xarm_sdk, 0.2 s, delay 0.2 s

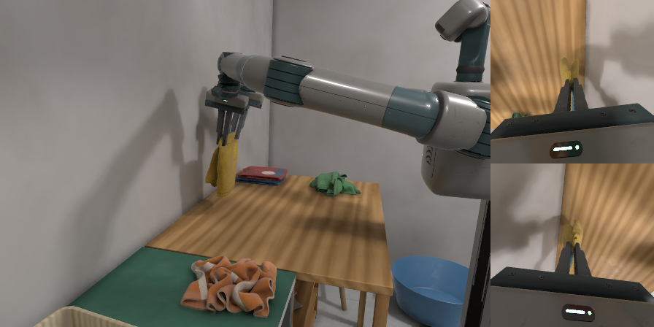R 759 -116 1027, 21 19 -96, -98 -3 -21, 9. L 762 9 1027, 20 -21 -96, 98 8 19, 8. Base. Camera 333 1153 1254, 28 -93 -24, -96 -29 1
right.set_servo_cartesian([759.2, -116.1, 1026.7, -167.4, 10.0, -85.9])
right.set_gripper_position(61)
left.set_servo_cartesian([761.9, 9.0, 1026.9, 168.8, 13.0, 91.9])
left.set_gripper_position(51)
base.move(0.0, 0.0, 0.0)

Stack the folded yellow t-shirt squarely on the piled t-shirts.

right.set_servo_cartesian([759.6, -121.6, 1025.9, -167.4, 10.3, -86.0])
right.set_gripper_position(31)
left.set_servo_cartesian([762.1, 3.8, 1026.7, 168.5, 12.4, 91.9])
left.set_gripper_position(31)
base.move(4.7, -89.7, 0.0)
